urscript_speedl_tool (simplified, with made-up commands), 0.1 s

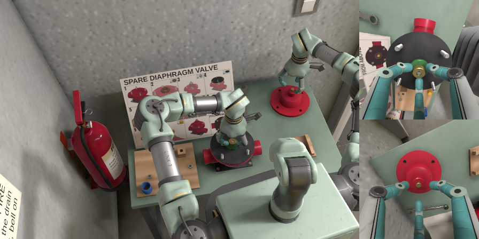R 346 1191 966, -1 100 0, -69 0 -73, 49, tips 0 -32 146, 28 17 146, -28 16 146. L 82 1178 707, 0 100 0, 72 0 -69, 32, tips 0 24 146, 21 -12 147, -20 -12 146. Camera 1307, -8 82 57, 100 10 0

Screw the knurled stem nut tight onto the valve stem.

right: speedl(in_tool([0.000, 0.000, 0.000, 0.00, 0.00, 0.00]), a=5)
right: rq_move(166)
right: set_thumb([0.000, 0.000, 0.000])
right: set_index([0.000, 0.000, 0.000])
right: set_middle([0.000, 0.000, 0.000])
left: speedl(in_tool([0.000, 0.000, 0.000, 0.00, -0.01, -2.07]), a=5)
left: rq_move(197)
left: set_thumb([0.000, 0.000, 0.000])
left: set_index([0.000, 0.000, 0.000])
left: set_middle([0.000, 0.000, 0.000])
